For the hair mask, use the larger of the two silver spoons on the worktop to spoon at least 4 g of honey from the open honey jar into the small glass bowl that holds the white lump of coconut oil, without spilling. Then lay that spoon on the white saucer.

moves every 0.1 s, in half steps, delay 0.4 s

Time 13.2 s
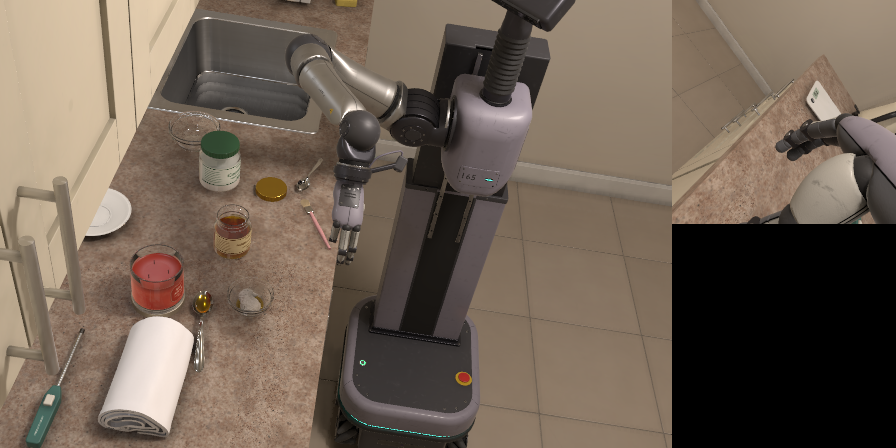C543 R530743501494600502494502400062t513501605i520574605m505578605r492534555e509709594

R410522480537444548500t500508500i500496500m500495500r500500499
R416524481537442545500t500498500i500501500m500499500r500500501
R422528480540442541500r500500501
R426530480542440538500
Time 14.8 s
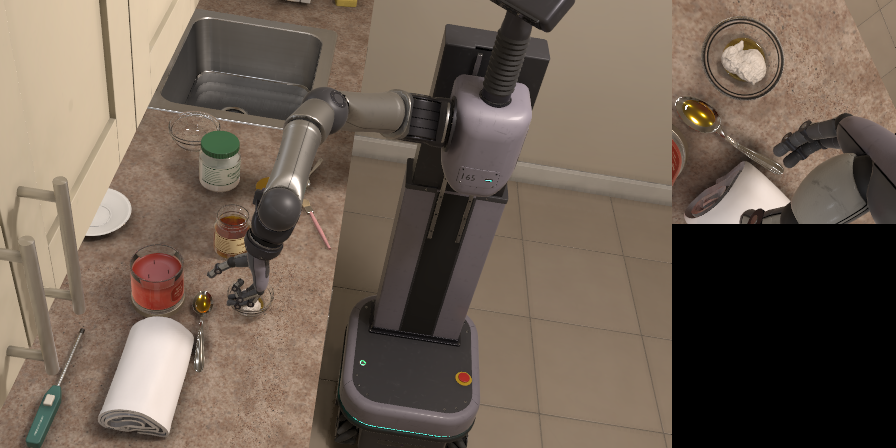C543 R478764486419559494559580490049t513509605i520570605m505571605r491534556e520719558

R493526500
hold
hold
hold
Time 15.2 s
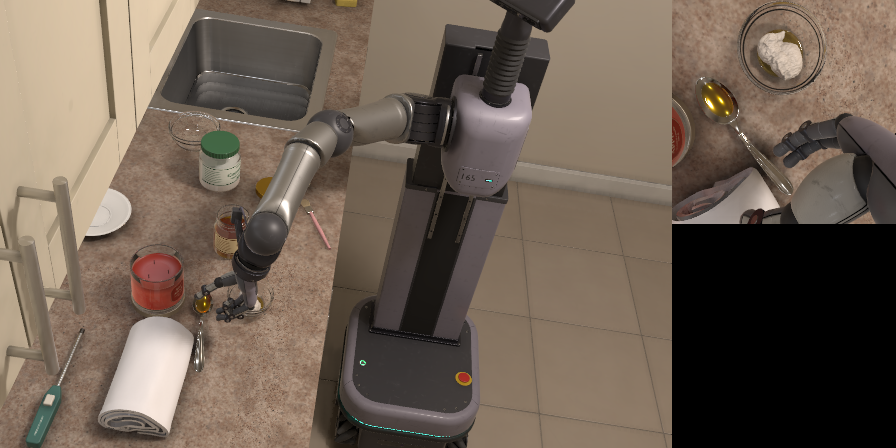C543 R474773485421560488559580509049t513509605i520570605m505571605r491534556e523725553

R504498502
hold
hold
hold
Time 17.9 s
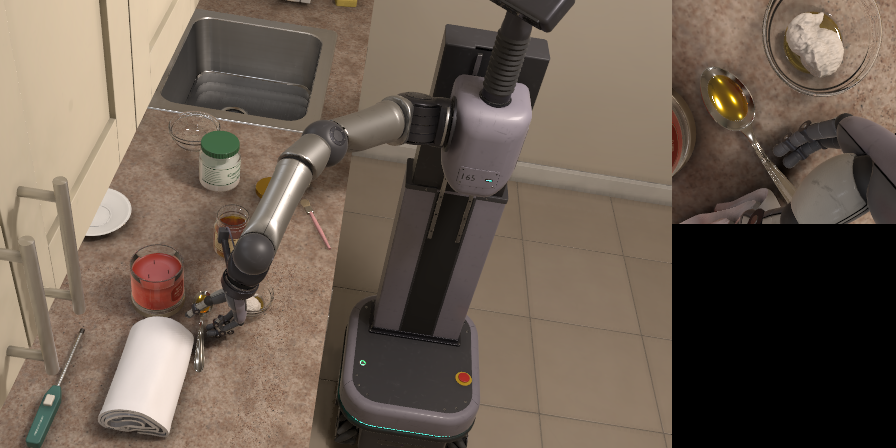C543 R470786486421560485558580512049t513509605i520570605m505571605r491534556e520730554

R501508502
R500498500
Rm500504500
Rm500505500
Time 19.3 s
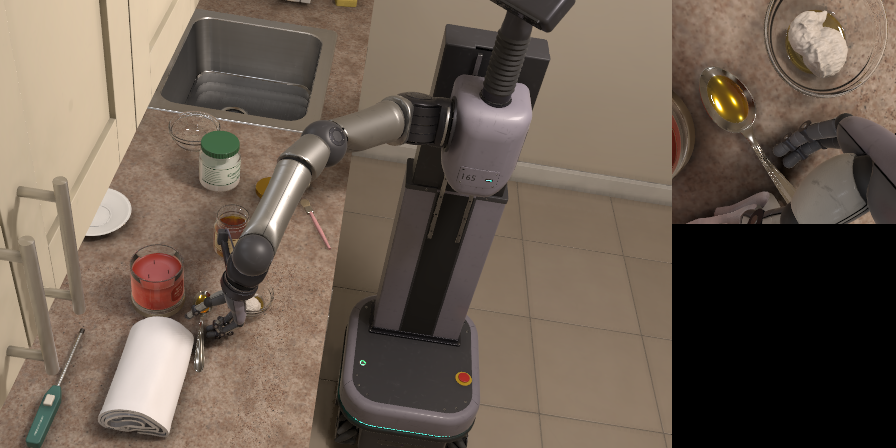C543 R470786486421560484559580511050t513509605i520570605m505571606r491534556e520729554

R496500500
Rm500501500
Rm499500500
hold
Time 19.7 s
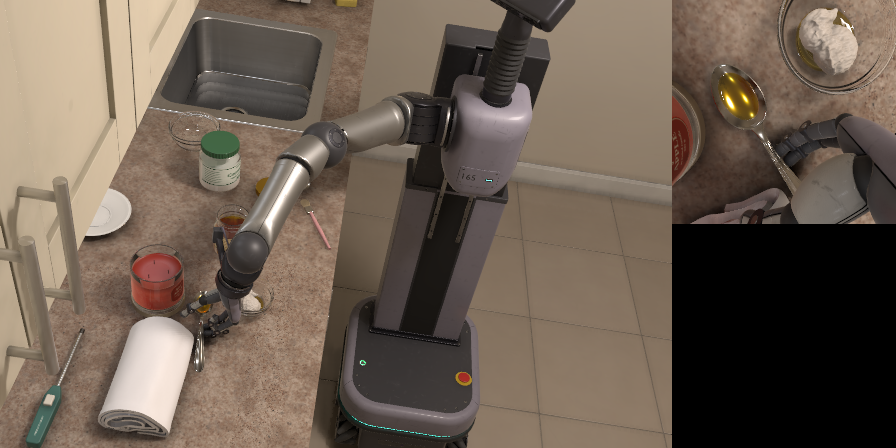C543 R467786487421560484559580511050t513509605i520570605m506572606r491534556e520731554

hold
Rt500505500i500495500m500495500
R503500501
R506500501i500495500m500495500
R508500502t500504500i500495500m500494500
R508500502t500504500i500495500
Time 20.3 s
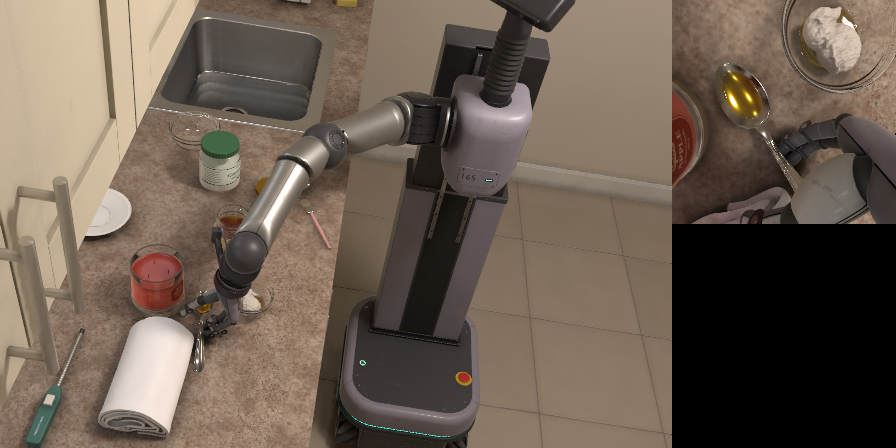C543 R467786487421560484559580511049t513509605i520570605m505571606r491534556e520731554

R507502503t500504500i500495500m500494500
R507504503t500504500i500495500m500494500
R507504503t500504500i500495500m500494500
R507504503t500505500i500494500m500494500
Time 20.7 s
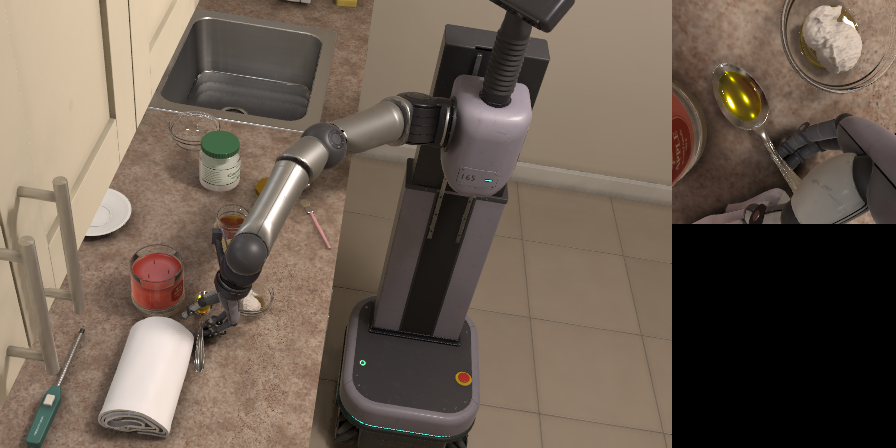C543 R467787487421559484558581511037t513514605i520563605m505564606r491534556e520731554

R507504503t500505500i500494500m500494500
R507504503t500505500i500494500m500494500
R507504503t500505500i500494500m500493499
R507502503t500505500i500494500m500493499
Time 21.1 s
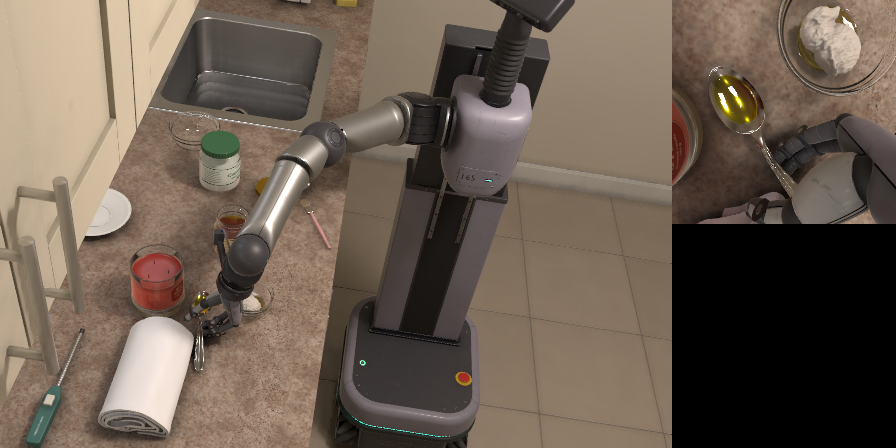C543 R468788487421559484558581511026t513519605i520557606m505558606r491534556e519730554

R508502502499500503500t500505500i500494500m500494500
R508502502501502509500t500505500i500493500m500494500
R511502503502506518500t499506500m500494500
R513500502501508525500t499506500m500496499
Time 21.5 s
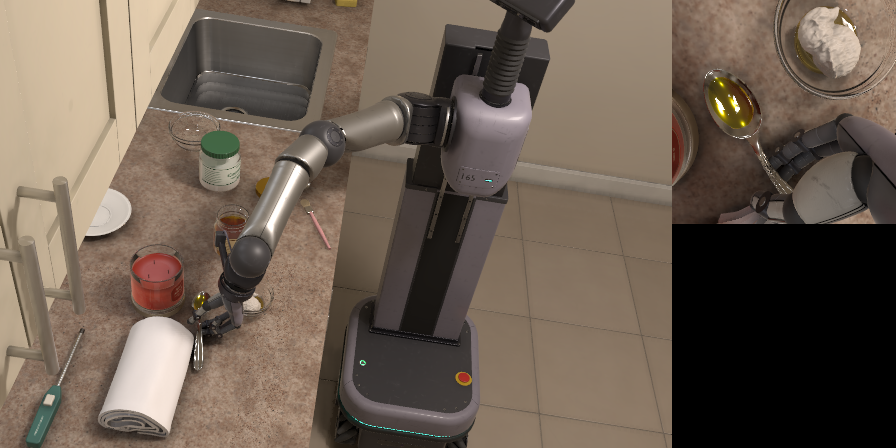C543 R469789487421559484558580511012t513525605i520550606m505550606r491534556e519730555

R512498500501508528500t500504499i499496499
R509496499501508528500t501509496i498494497m500496497r500500498
R507494500502508527500t502514494i498492497m500494496
R506496501503506520500t502515494i498492497m499494496r500500497
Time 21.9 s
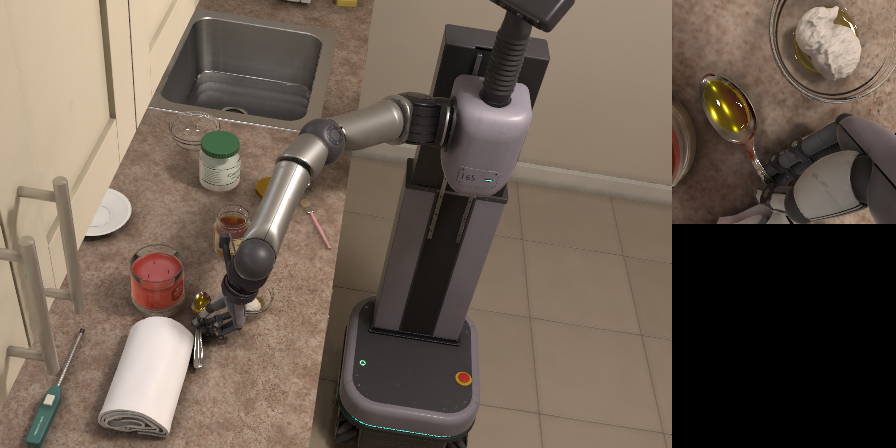C543 R470789487418555486554584511001t513530605i520544606m505544606r491534556e519728555

Rm499494497
Rr500500498
R501496502499500503500r500500498
R501494502501502509500
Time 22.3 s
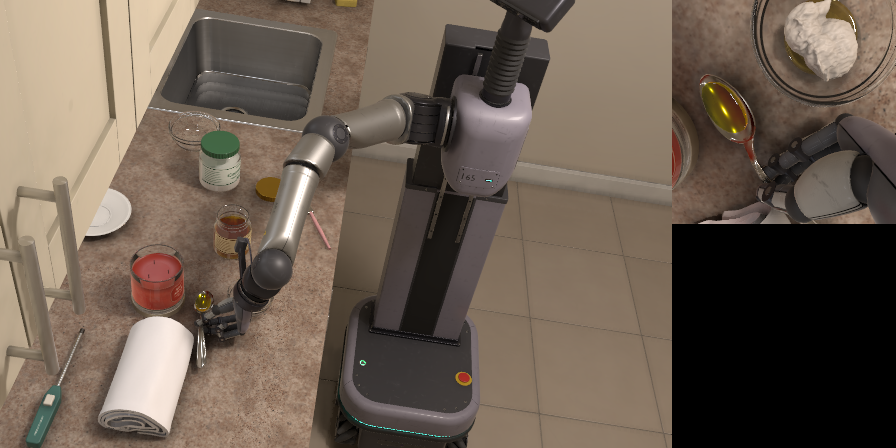C543 R471789487409541490541591509000t513531604i520543606m506543605r492534554e522726553

R503490501503502517500r500500498
R506486501507504526500
R506484501509504534500r500500498
R506480501510504536500
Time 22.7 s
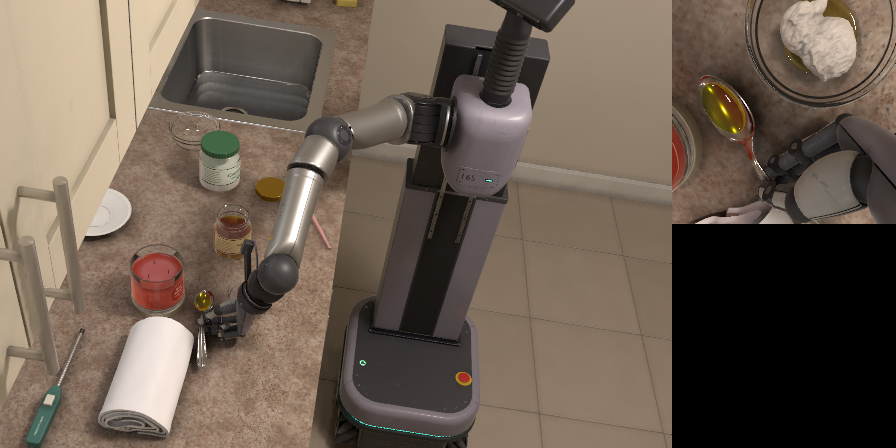C543 R471789487408538491537592509000t513532604i520543606m505543605r492534551e522726553

R506478501508502532500e519500481
R508468502507502524500r500501498
R511462503
R513458502
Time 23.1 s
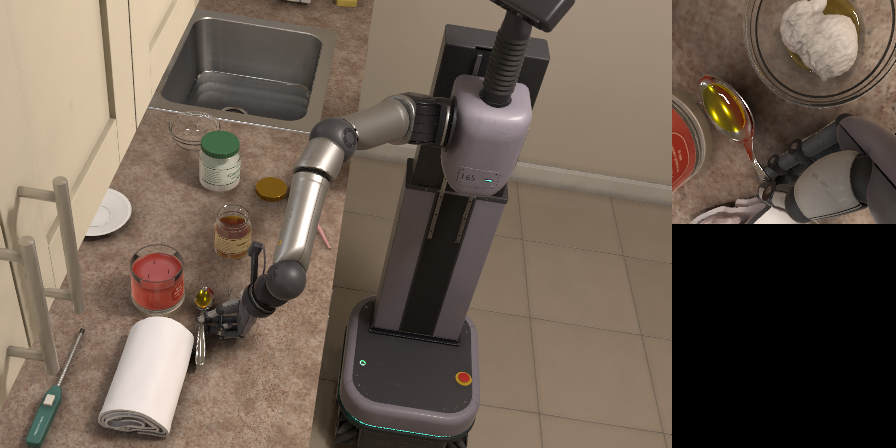C543 R471786487403525494524596512000t513532604i520543606m505543605r492534549e526725550

R513462502499500503500
R508474502t502514495r500501500
hold
hold
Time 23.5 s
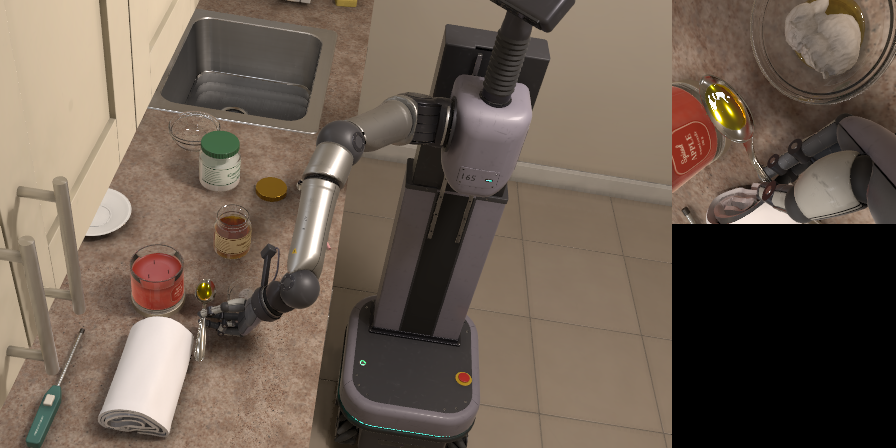C543 R472781487401512496511598516000t513532604i520543606m505543605r492535547e528723549

hold
hold
hold
R504496502
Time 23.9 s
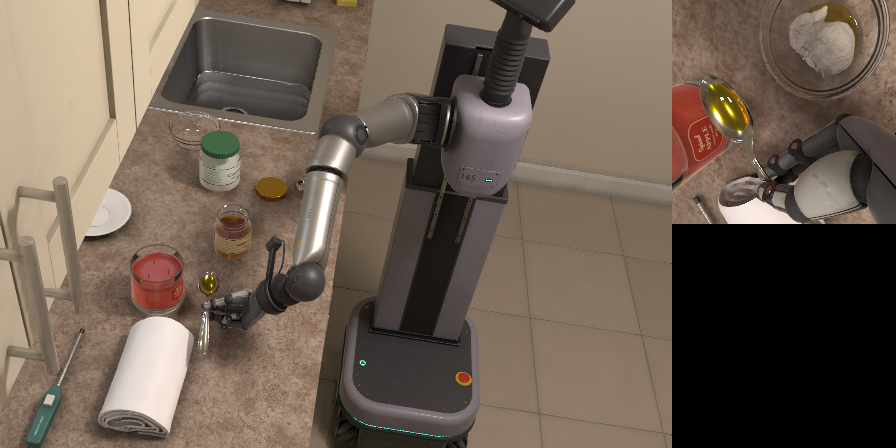C543 R473777487401511496511598515000t513532604i520543606m505543605r491536547e528721549

R505494504
hold
R504496502
hold
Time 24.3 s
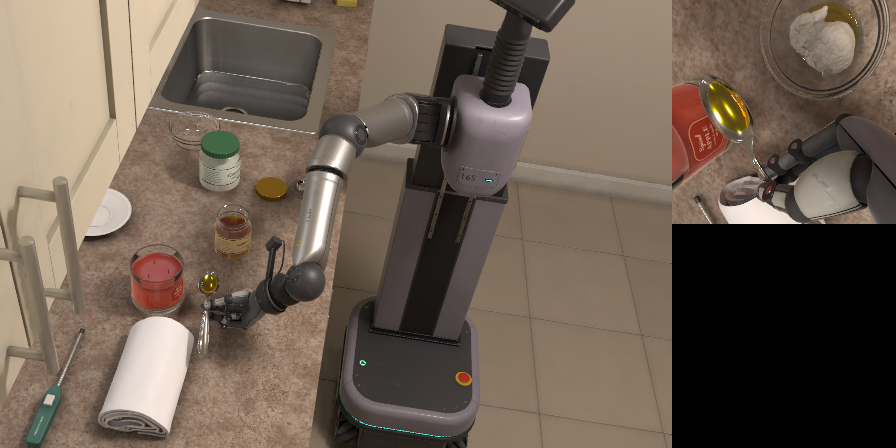C543 R473777487401511496511598515000t513532604i520543606m505543605r491536547e528721549

hold
hold
hold
hold
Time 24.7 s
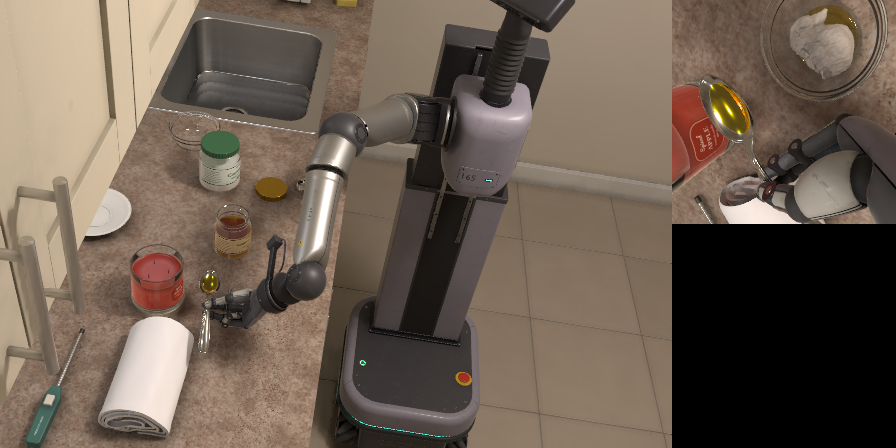C543 R473777488401511496511598515000t513532604i520543606m505543605r491536547e528721550

hold
R517494501499498498500
R534492502497496499500
R558488502496494498500
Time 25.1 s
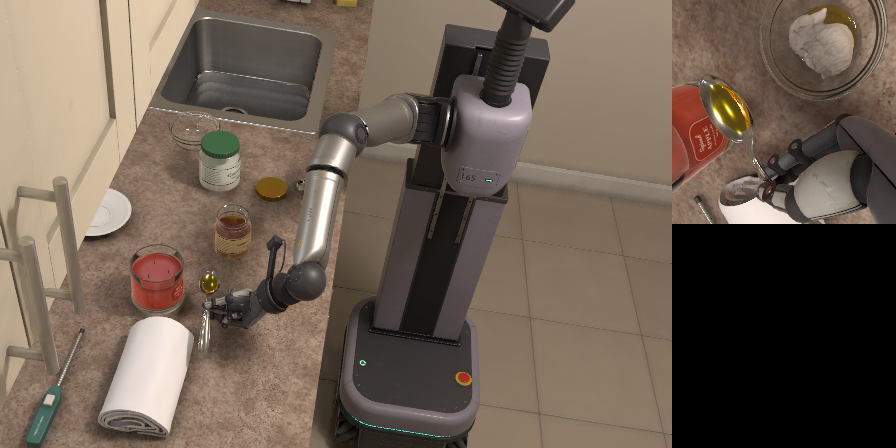C543 R473777487401512496511598515000t513532604i520543606m505543605r491536547e528721550

R575486503493494497500t503514494i497491496m499495497
R585482501491492496500e506460517
R585480501488492496500e504464518
R571480501482492494500
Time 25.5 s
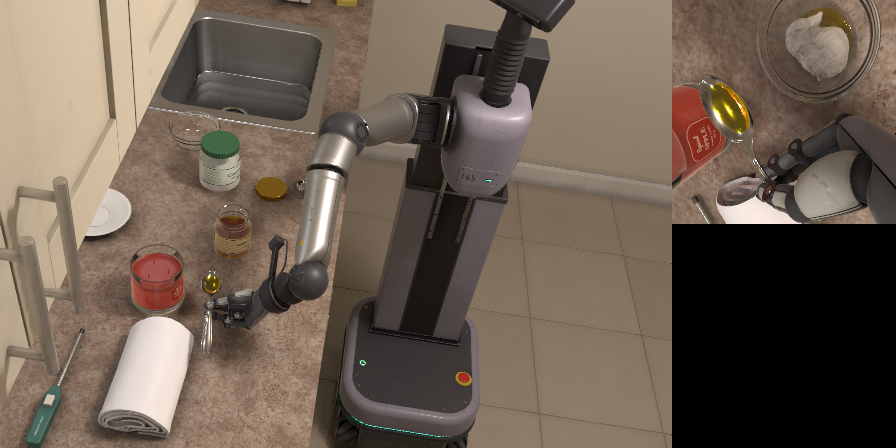C543 R476777487401512494511598515000t513532604i520543606m505543605r491536547e528718551

R552478501475496494500
R530478503466498495500
R514478503460498496500
R504480507456500497500
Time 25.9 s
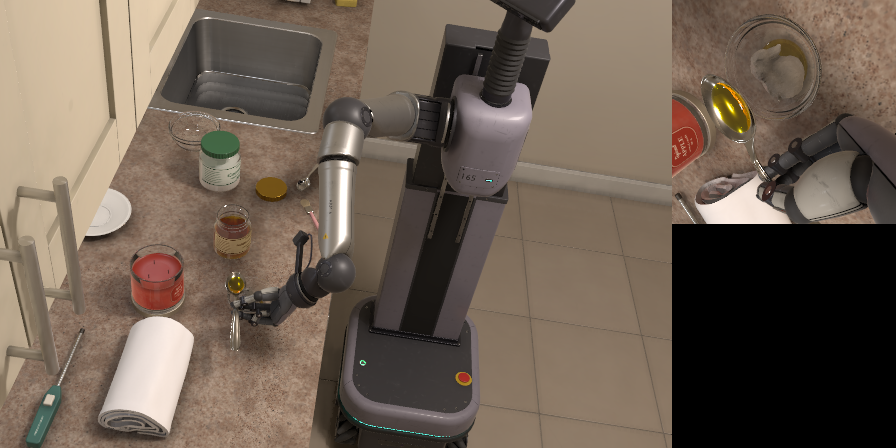C543 R489774487402514489513599510000t513532604i520543606m504543605r491536547e529712554

R502480508454500498500
R502480511453500496500e469486549
R502480511455500495500e466490552
R501480516455500495500e464496555
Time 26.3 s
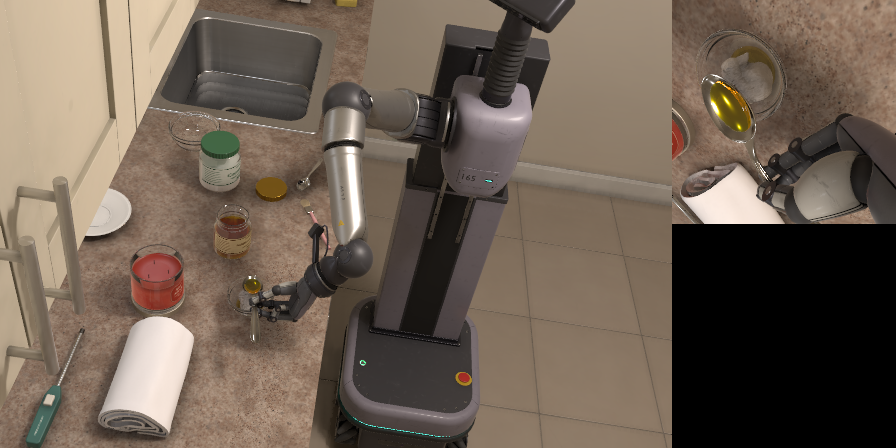C543 R494771487402514485515598492000t513532604i520543606m504543605r491536547e527707560

R500480519455500495500
R499478522454500498500
R500476523453498496500
R501478525454498498500
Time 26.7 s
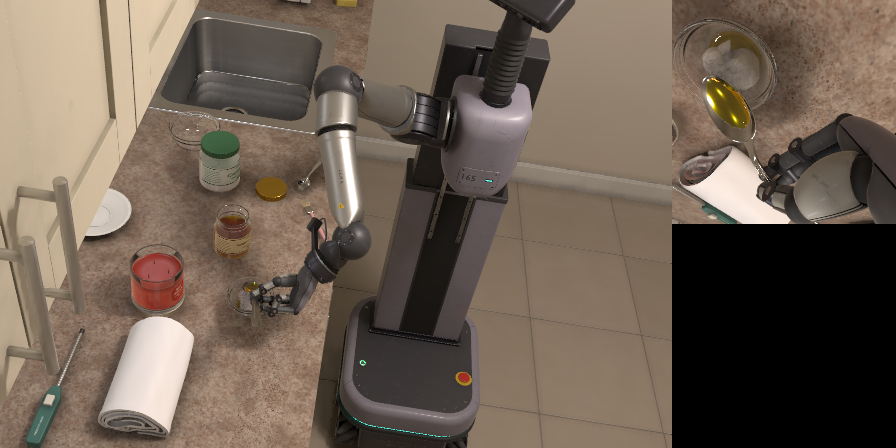C543 R494768489402512482518592466000t513532604i520543606m504543605r491536547e522705568

R501480528453500496500
R500482531454500498500e456536565
R501484532453500496500t502514495m500496498
R501486532456500497500
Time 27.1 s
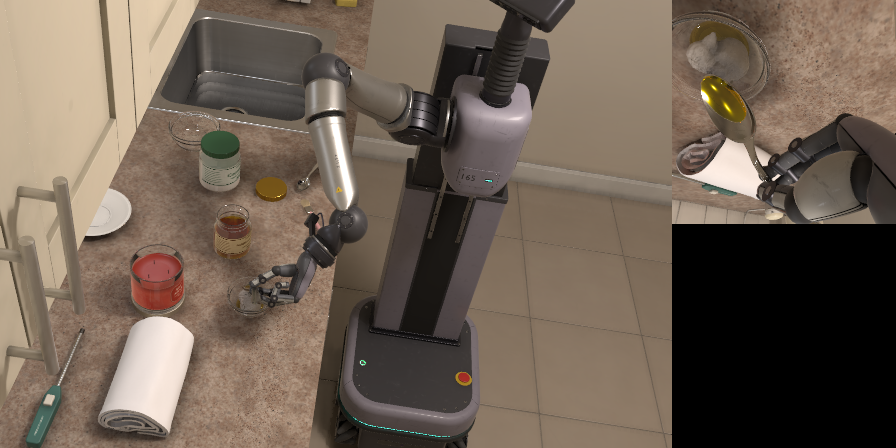C543 R493765492403509478520580443000t513532604i520543606m504543605r491536547e516706578

R501488532456500497500
R501492528463500497500
R502494522470500497500
R501496513481500500500
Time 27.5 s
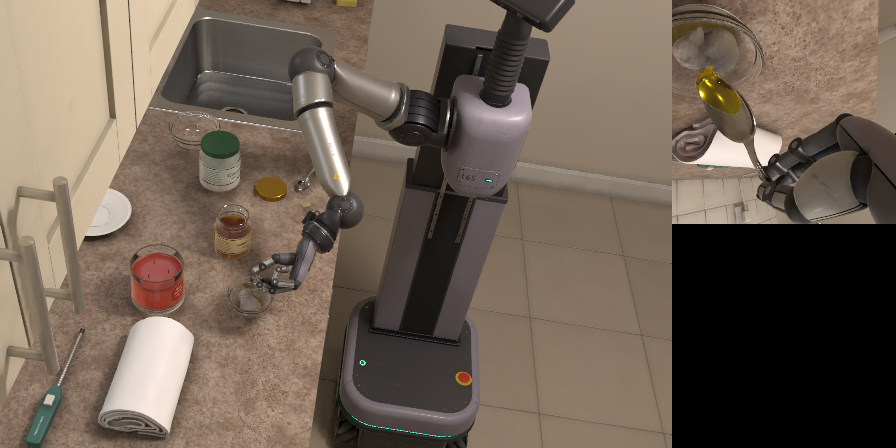C543 R493762497403506476522562424000t513532604i520543606m504543605r491536547e509712588

hold
hold
hold
R503498501500500500500
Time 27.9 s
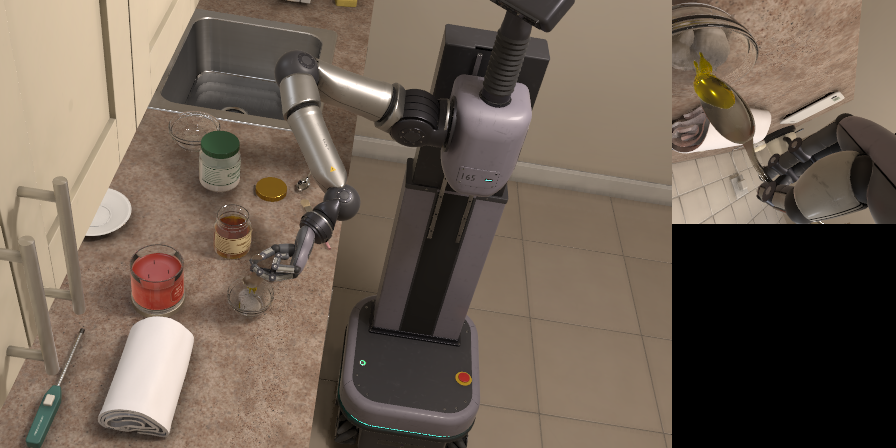C543 R493761501403503475524544413000t513531604i520542605m504543605r491536547e504720595

hold
hold
hold
hold
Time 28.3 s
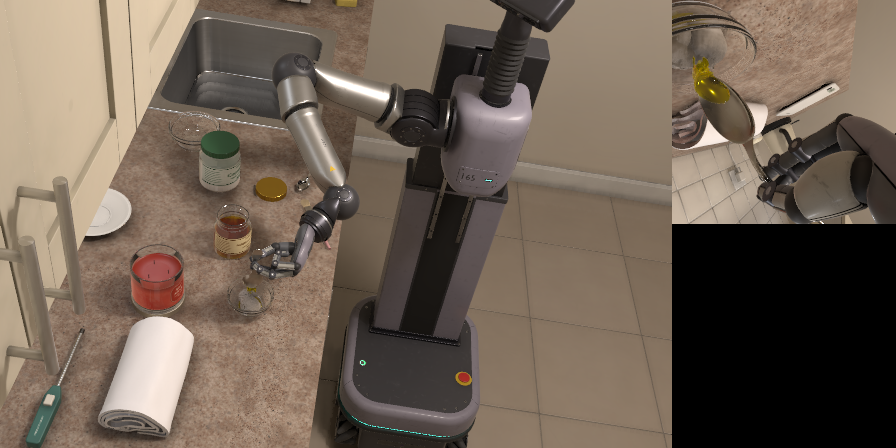C543 R493761501403502475523542412000t513531604i520542605m504543605r491536547e504720596

hold
hold
hold
hold
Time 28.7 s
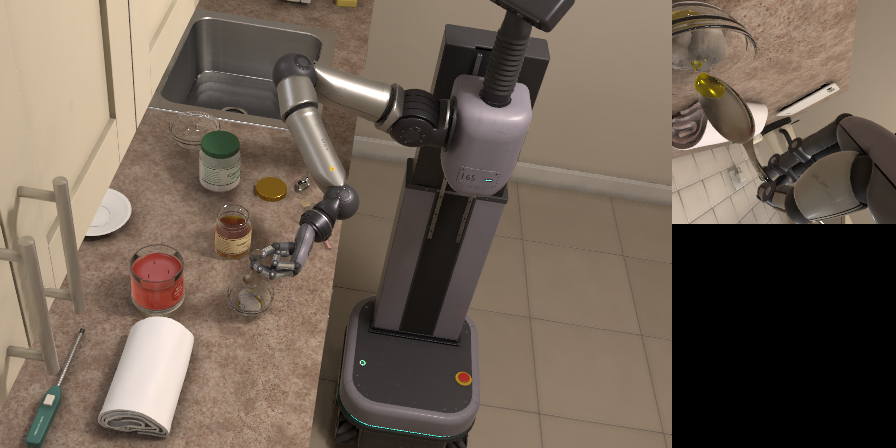C543 R493761502403502475524542412000t513531604i520542605m504543605r491536547e504720596

hold
hold
hold
hold
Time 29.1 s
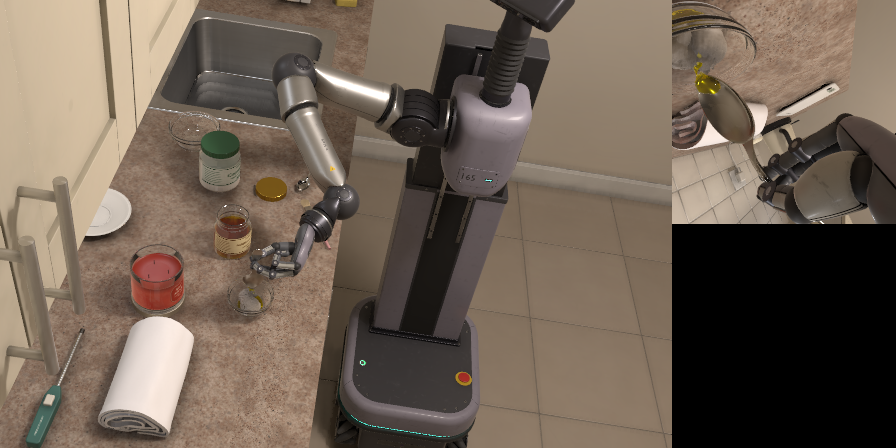C543 R493761502403502475524542412000t513531604i520542605m504543605r491536547e504720596

hold
hold
hold
hold
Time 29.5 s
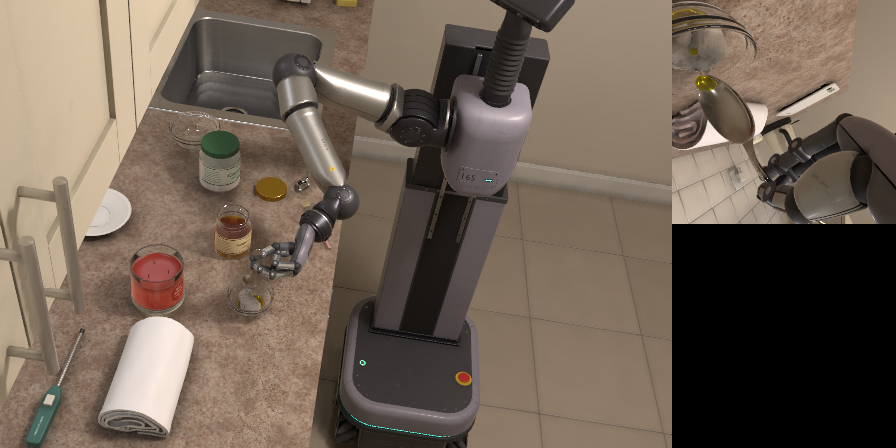C543 R493761502403502475523542412000t513531604i520542605m504543605r491536547e504720596

hold
hold
hold
hold
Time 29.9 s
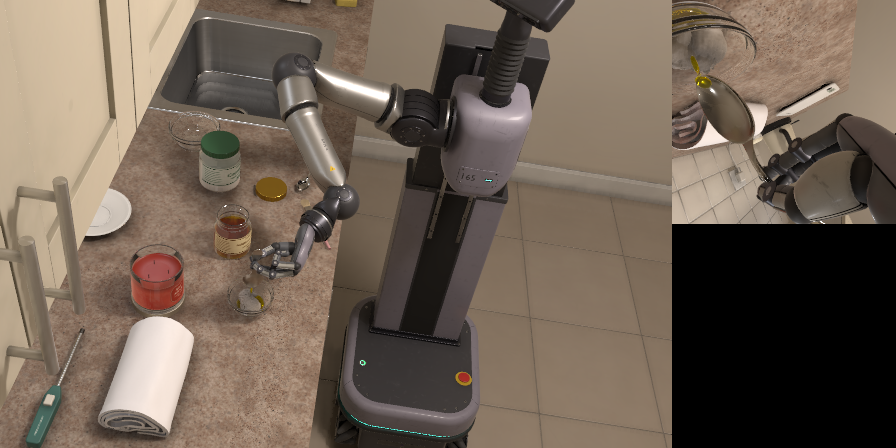C543 R493761502403502475523542412000t512531604i520542605m504543605r491536547e504720596

hold
hold
hold
hold
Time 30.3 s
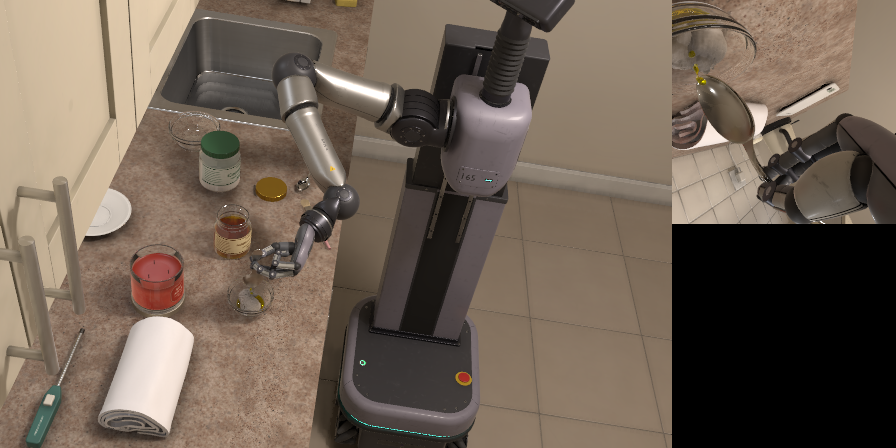C543 R493761502403502475523542412000t512531604i520542605m504543605r491536547e504720596

R502500499
hold
hold
hold
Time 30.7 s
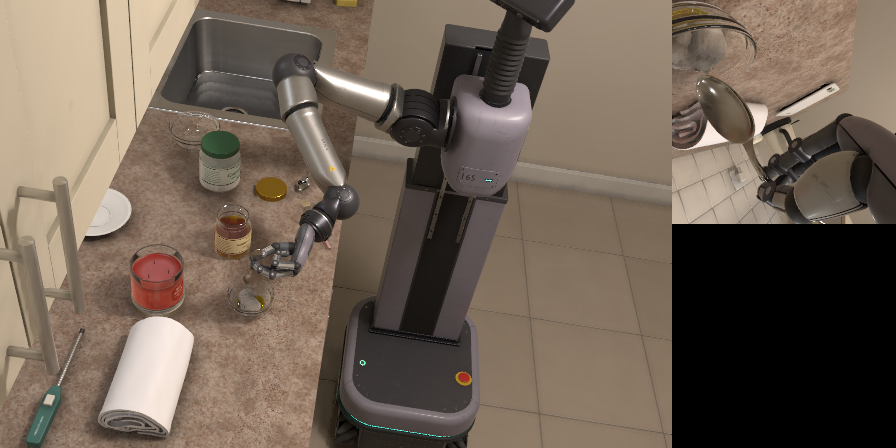C543 R493761502403502475523542412000t512531604i520542605m504543605r491536547e504720596

hold
R502488499e498496501
R502472499e498480501
R502452499e499462503
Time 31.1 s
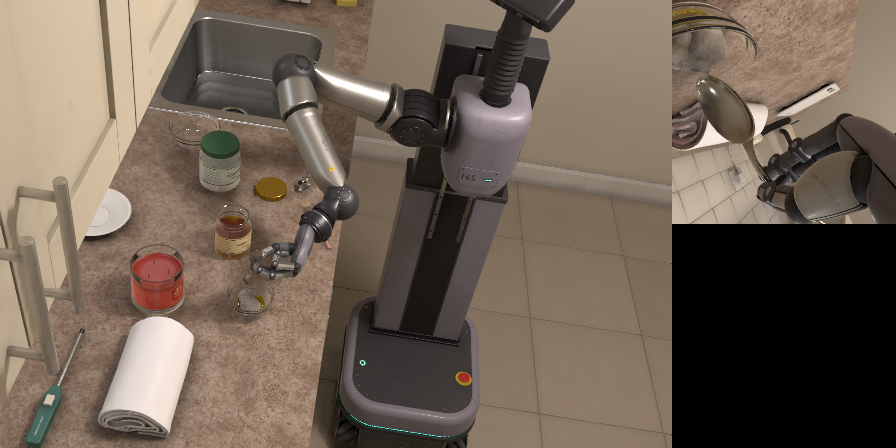C543 R493761501403502475524542412000t512531604i520542605m504543605r491536547e504720596

R503440501e500450504
R503438501e500446504
R503442501e499446503
R503444501e500446500
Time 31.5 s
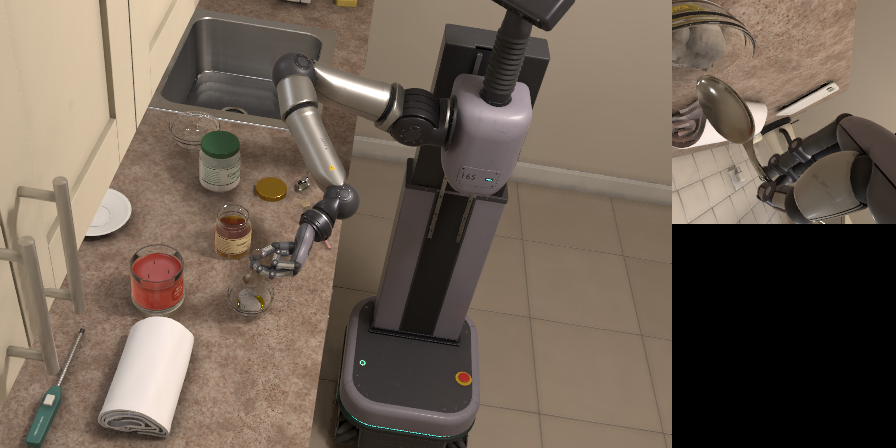C543 R492758501403502475524542412000t512532604i520542605m504543605r491536547e504718596

R503446501e500448500
R503456501e499452498
R503472501e498466497
hold
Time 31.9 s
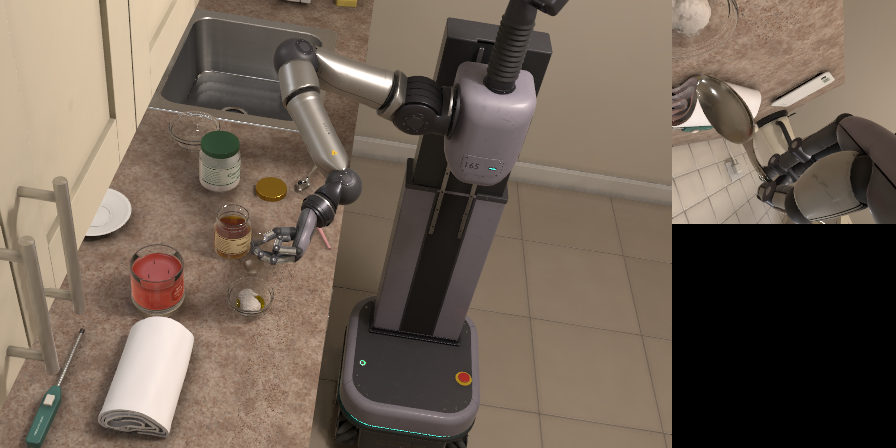C543 R493749501403502475524542412000t512532604i520542605m504543605r491536547e504709596

hold
hold
hold
hold
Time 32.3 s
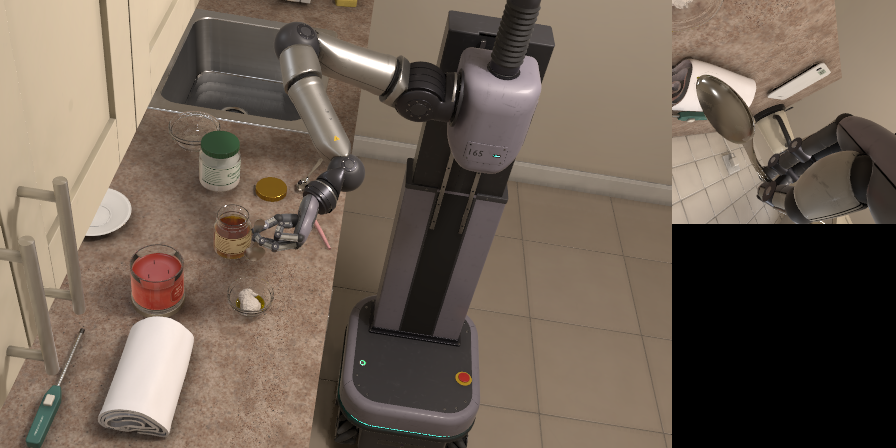C543 R493742501403502475524542412000t512531604i520542605m504543605r491536547e504702596

hold
hold
hold
R501500494506500501500
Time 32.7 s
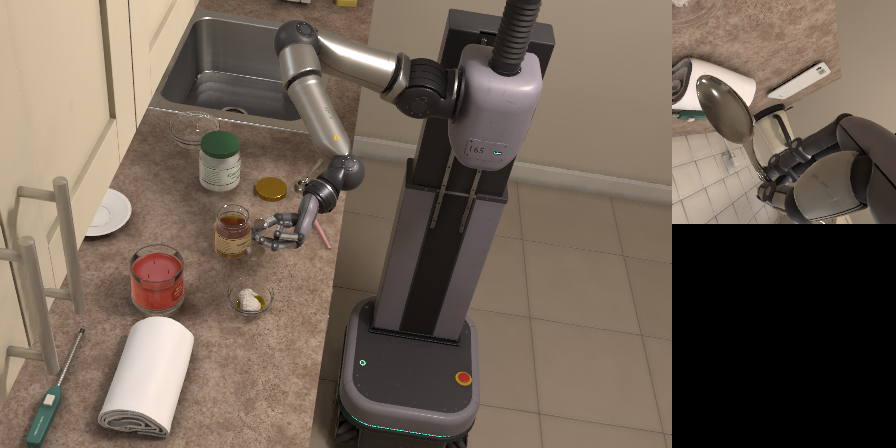C543 R493742501403502475523542412000t512531604i520542605m504543605r491536547e504702596

R503502489514500501500
R505504481524500501500
R505506474532500502500
R506510468539498502500
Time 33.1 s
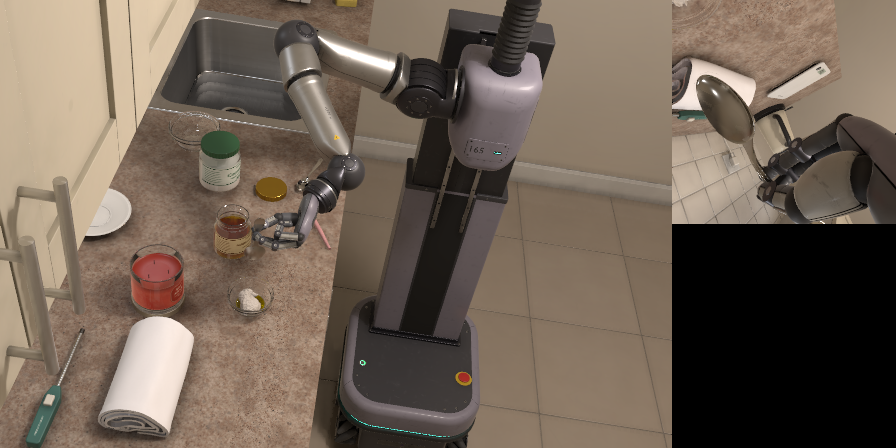C543 R493742501403502475523542412000t512532604i520542605m504543605r491536547e504702596

R505514466544498503500
R508516467544498503500
R507518470546498502500e541466437
R502520477546500502500e537476442
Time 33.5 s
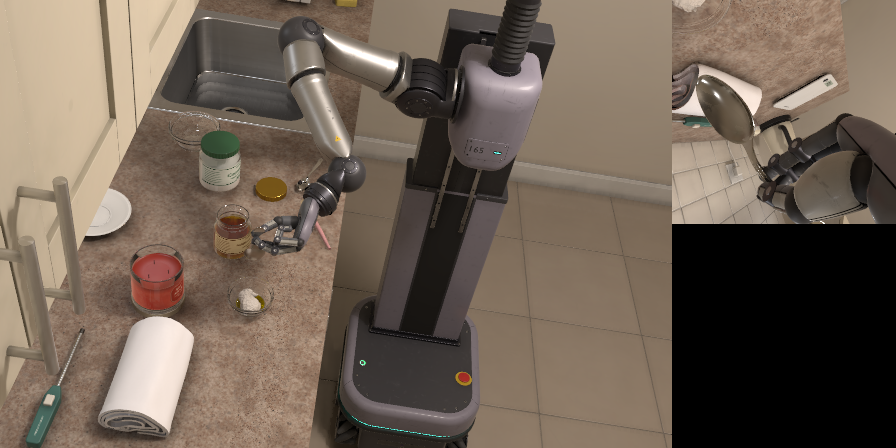C543 R493743498403504476523554419000t512532604i520542605m504543605r491536547e508695589

R498522489546502502500
R491524505543506502500
R486524523543508502500
R478526540543512502500
